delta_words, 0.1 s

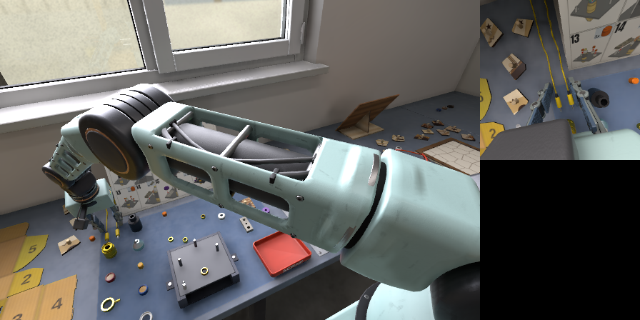R -431 566 496, -13 95 27, 90 0 44, 41. Base. Camera 587, -2 57 82, 100 4 0

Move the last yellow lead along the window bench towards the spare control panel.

R left 1 near 1 close 34
